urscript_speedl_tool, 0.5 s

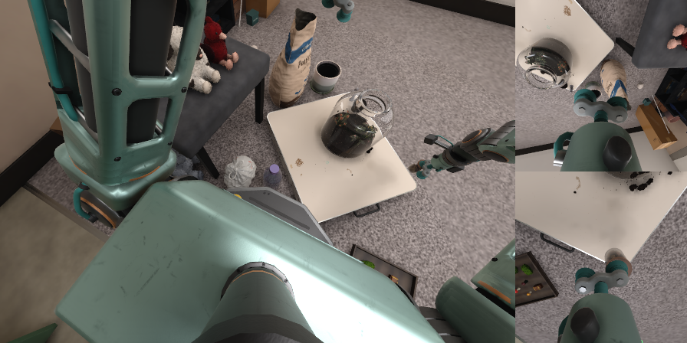R 615 595 238, 1 100 1, 49 -2 87, 0. L 180 232 492, 1 94 33, -70 -23 68, 40. Camera 860, 0 93 36, 100 0 0

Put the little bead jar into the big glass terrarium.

speedl(in_tool([0.072, 0.024, -0.204, 0.01, 0.01, 0.40]), a=5) # right
rq_move(255) # right
speedl(in_tool([0.034, -0.059, 0.121, -0.27, -0.40, 0.46]), a=5) # left
rq_move(0) # left
